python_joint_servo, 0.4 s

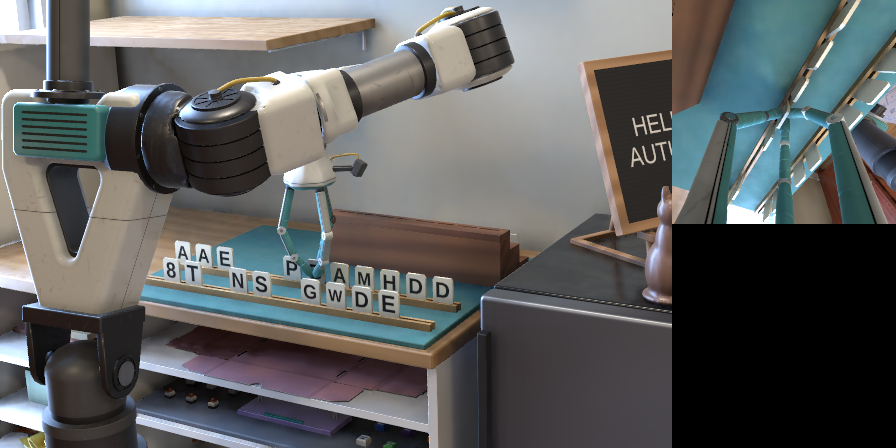R joints 114 34 -112 102 -81 74 69, 518 -62 47, 0 0 -100, -100 7 0, 2, tips 0 -8 200, 6 4 199, -4 4 200. Torso joints 230. Base. Camera -1032 -938 615, 85 46 -27, 46 -89 -5
arm.servo_j([1.991, 0.588, -1.958, 1.787, -1.406, 1.290, 1.205])
arm.gripper.move(0.002)
arm.move_thumb(0.000, -0.008, 0.200)
arm.move_index(0.006, 0.004, 0.199)
arm.move_middle(-0.004, 0.004, 0.200)
torso.move(0.230)
base.move(0.000, 0.000, 0.000)

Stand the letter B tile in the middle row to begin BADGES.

arm.servo_j([2.046, 0.598, -1.944, 1.782, -1.349, 1.335, 1.146])
arm.gripper.move(0.015)
arm.move_thumb(0.000, 0.009, 0.192)
arm.move_index(-0.014, -0.008, 0.189)
arm.move_middle(0.014, -0.009, 0.190)
torso.move(0.232)
